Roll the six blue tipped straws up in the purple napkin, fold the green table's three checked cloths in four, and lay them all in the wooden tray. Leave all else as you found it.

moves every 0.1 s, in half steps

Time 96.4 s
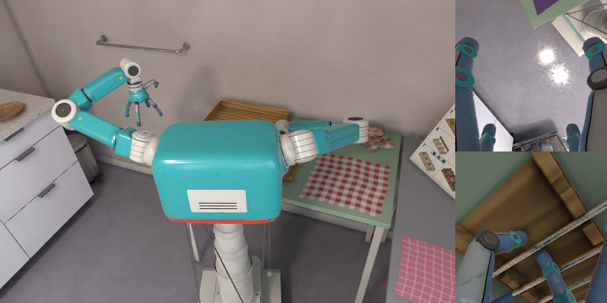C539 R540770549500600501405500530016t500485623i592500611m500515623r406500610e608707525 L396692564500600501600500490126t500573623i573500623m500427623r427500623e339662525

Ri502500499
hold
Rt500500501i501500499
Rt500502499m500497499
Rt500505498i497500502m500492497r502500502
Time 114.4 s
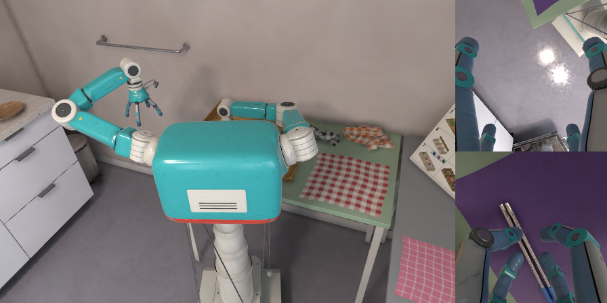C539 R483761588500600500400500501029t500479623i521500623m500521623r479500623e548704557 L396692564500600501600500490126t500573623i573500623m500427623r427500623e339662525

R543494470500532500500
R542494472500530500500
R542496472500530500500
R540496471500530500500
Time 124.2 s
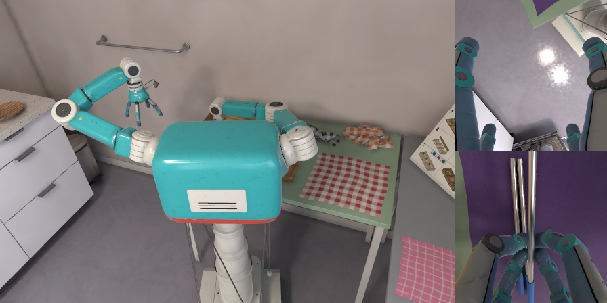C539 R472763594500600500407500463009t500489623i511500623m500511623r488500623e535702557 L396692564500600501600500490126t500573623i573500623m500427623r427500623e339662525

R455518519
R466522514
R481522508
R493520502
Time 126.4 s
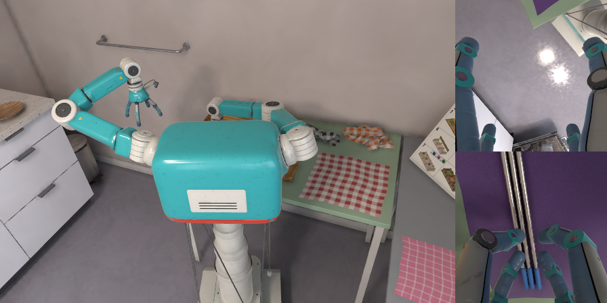C539 R471762594500600501403500475024t500482623i518500623m500519623r482500623e532701557 L396692564500600501600500490126t500573623i573500623m500427623r427500623e339662525

R537496475498530499500
R537494475498530499500
R535496474500530500500
R537496475500530500500
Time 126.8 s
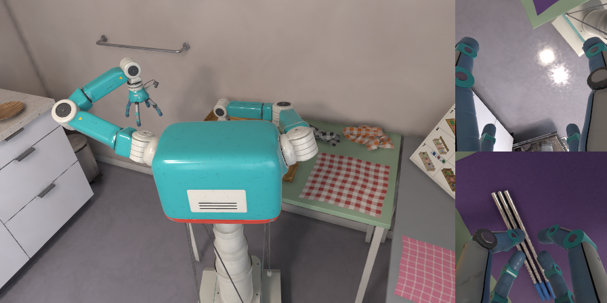C539 R478761589500600501400500495024t500482623i518500623m500519623r482500623e543703557 L396692564500600501600500490126t500573623i573500623m500427623r427500623e339662525

R537496475500530500500
R537494475500530500500
R537494475500530500500
R537494475498530499500
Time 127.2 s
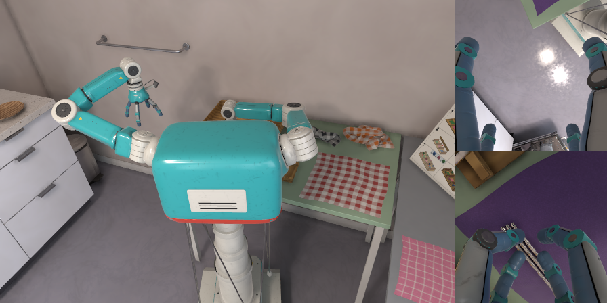C539 R487761583500600501402500521024t500482623i518500623m500519623r482500623e553704557 L396692564500600501600500490126t500573623i573500623m500427623r427500623e339662525

R538496474498532499500
R537496475500530500500
R537496475500530500500
R537494475500530500500
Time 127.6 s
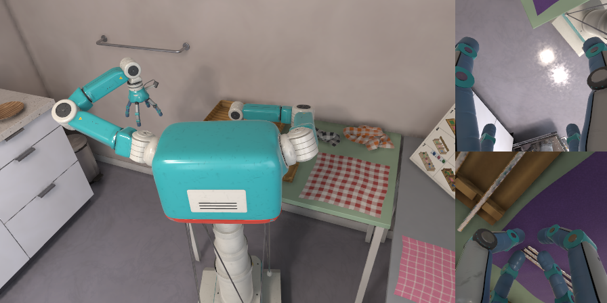C539 R495760578500600500410500543024t500482623i518500623m500519623r482500623e563706555 L396692564500600501600500490126t500573623i573500623m500427623r427500623e339662525

R535494474500530500500e540500491
R535496474500530500500
R537496475500532500500
R537494475498532499500
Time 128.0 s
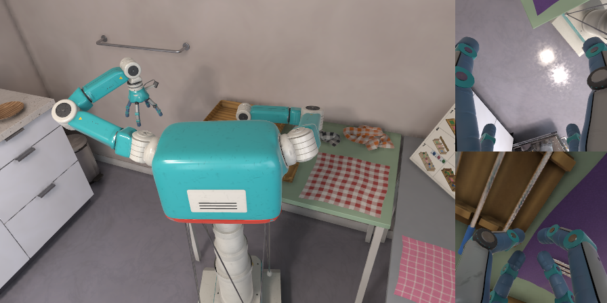C539 R502760573500600500421500561024t500482623i518500623m500519623r482500623e572707552 L396692564500600501600500490126t500573623i573500623m500427623r427500623e339662525

R537494475498530499500
R537496475500528500500
R537496475500530500500
R536494477500530500500
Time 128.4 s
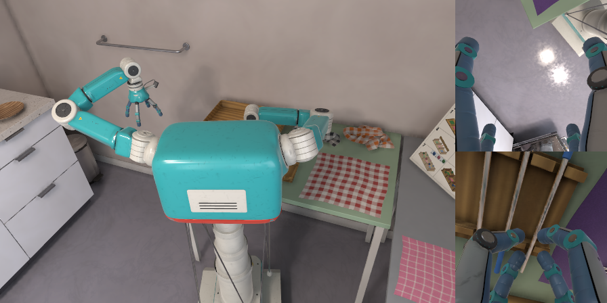C539 R511759567500600500440500580024t500482623i518500623m500519623r482500623e580708548 L396692564500600501600500490126t500573623i573500623m500427623r427500623e339662525

R536494477500530500500
R537496475500530500500
R540500475500528500500
R540506475500524500500
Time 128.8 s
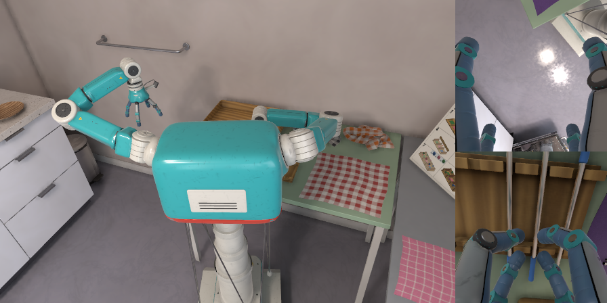C539 R519759562500600500458500591024t500482623i518500623m500519623r482500623e588709543 L396692564500600501600500490126t500573623i573500623m500427623r427500623e339662525

R537524478498514499500
R529540485
R517542491500500500500
R505534496
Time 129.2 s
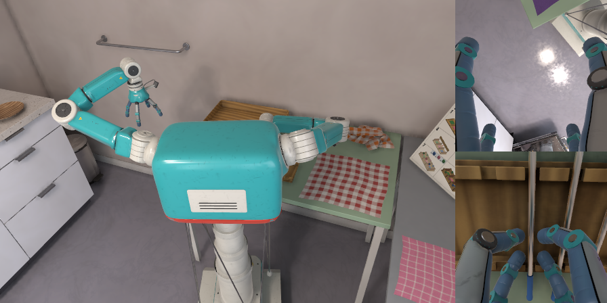C539 R525766559500600499462500592024t500482623i518500623m500519623r482500623e594713537 L396692564500600501600500490126t500573623i573500623m500427623r427500623e339662525

R501520498
R498504499
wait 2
Rt500505500i496500500m500496500r504500500
Ri495500500m500495500r505500500
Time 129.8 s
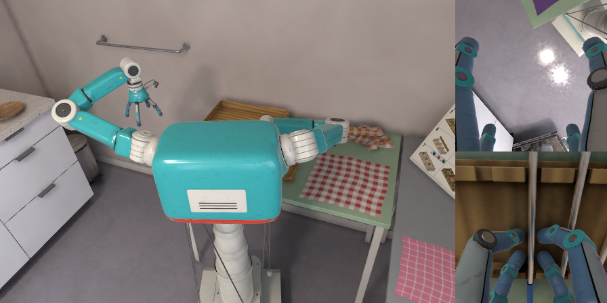C539 R525769559500600500462500592022t500483623i518500623m500518623r482500623e594714537 L396692564500600501600500490126t500573623i573500623m500427623r427500623e339662525

Rt500505500i495500500m500495500r505500500
Rt500501499i499500499m500498499r502500499
Rt500505498i494500497m500494497r507500497
Rt500502500i498500500m500497500r502500500
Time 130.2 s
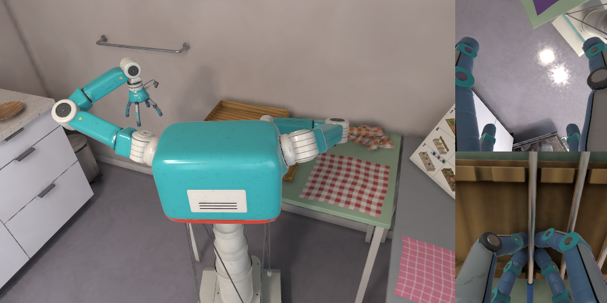C539 R525769559500600500462500592010t500489622i512500622m500512622r489500622e594714537 L396692564500600501600500490126t500573623i573500623m500427623r427500623e339662525

Rt500502499i496500499m500496499r504500499
Rt500505498i493500497m500493497r507500497
Rt500506497i492500496m500492496r509500496
hold
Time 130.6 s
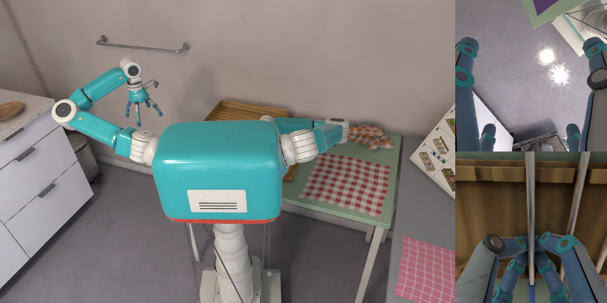C539 R525769559500600500462500592002t500492621i508500620m500507620r493500621e594714537 L396692564500600501600500490126t500573623i573500623m500427623r427500623e339662525

hold
Rt500496502i504500503m500504503r495500503
hold
Rr496500502
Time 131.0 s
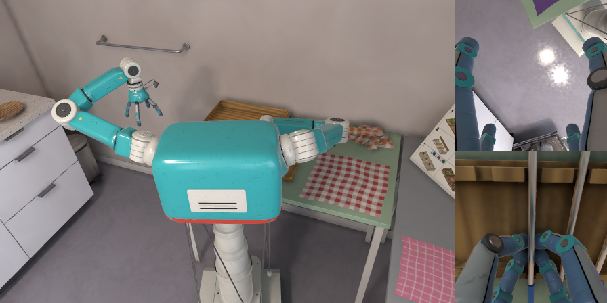C539 R525769559500600500462500592008t500489623i510500623m500510623r490500623e594714537 L396692564500600501600500490126t500573623i573500623m500427623r427500623e339662525

Rt500499501
hold
R500490500
R501480498
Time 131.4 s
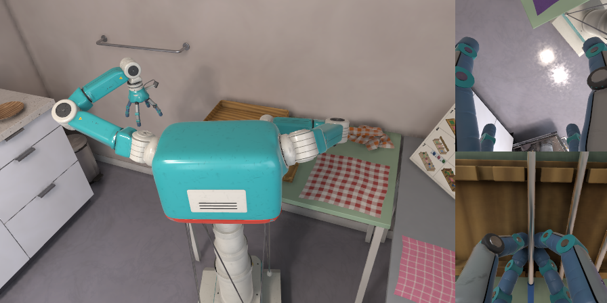C539 R525768559500600500462500592009t500488623i511500623m500511623r489500623e594714537 L396692564500600501600500490126t500573623i573500623m500427623r427500623e339662525

R501474498
R498472499
R500478500
hold
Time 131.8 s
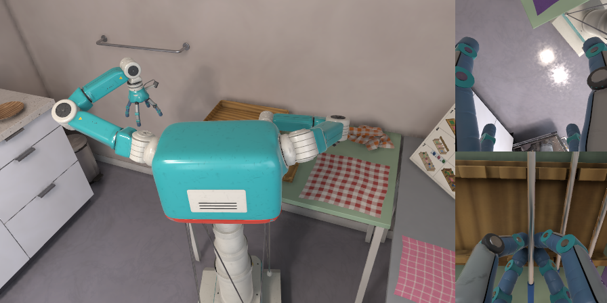C539 R525764559500600500462500592009t500488623i511500623m500511623r489500623e594712538 L396692564500600501600500490126t500573623i573500623m500427623r427500623e339662525

R501496498
hold
hold
R492492504
R483486509
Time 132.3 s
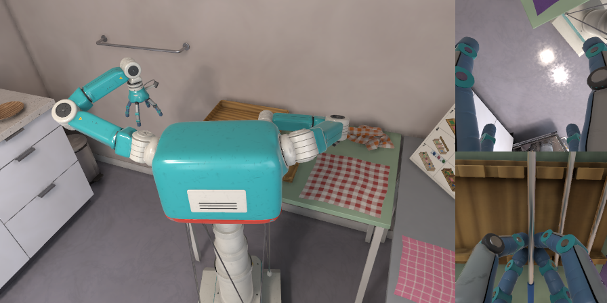C539 R524763560500600500462500592009t500488623i511500623m500511623r489500623e594711538 L396692564500600501600500490126t500573623i573500623m500427623r427500623e339662525

R472480516
R467478520500496500500
R470484520500490500500
R472490516500484500500
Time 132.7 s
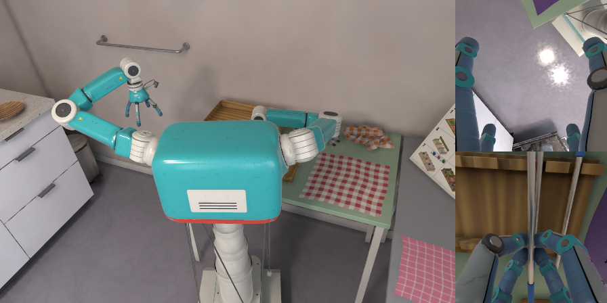C539 R517759564500600499457501590009t500488623i511500623m500511623r489500623e588710543 L396692564500600501600500490126t500573623i573500623m500427623r427500623e339662525

R475496513500480500500
R477498513500478500500
R479498511502476501500
R479498511502478501500
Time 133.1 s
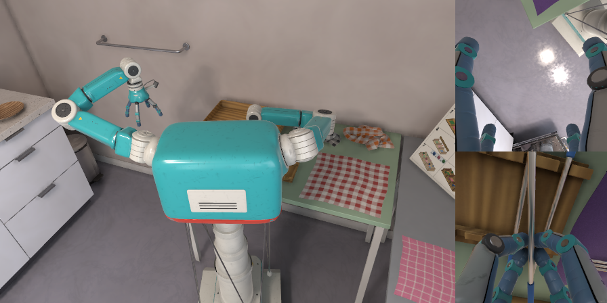C539 R513759567500600499444500583009t500488623i511500623m500511623r489500623e582709546 L396692564500600501600500490126t500573623i573500623m500427623r427500623e339662525

R477498513500478500500
R477498513500478500500
R477498513500476500500
R479498511500476500500
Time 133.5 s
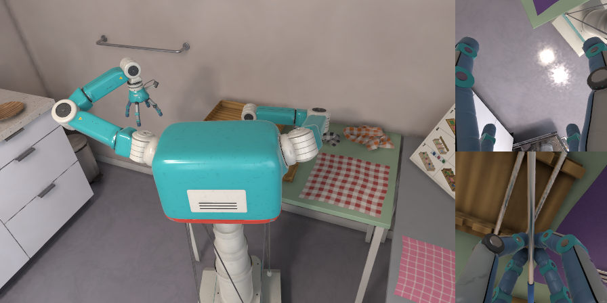C539 R507760571500600499429501570009t500488623i511500623m500511623r489500623e577708549 L396692564500600501600500490126t500573623i573500623m500427623r427500623e339662525

R477498510500478500500
R477498513502478501500
R477498513502478501500
R479498511500478500500
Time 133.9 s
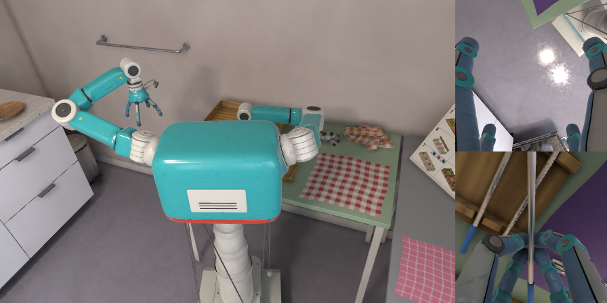C539 R502760574500600500418500557009t500488623i511500623m500511623r489500623e573708552 L396692564500600501600500490126t500573623i573500623m500427623r427500623e339662525

R477498510500478500500
R479498511500478500500
R479498511500476500500
R477498513500478500500
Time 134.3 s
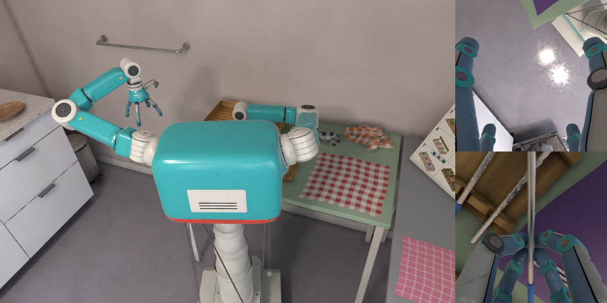C539 R498760576500600499409500542009t500488623i511500623m500511623r489500623e567707554 L396692564500600501600500490126t500573623i573500623m500427623r427500623e339662525

R477498513502478501500
R479498511502478501500
R479498511500478500500
R479498511500478500500
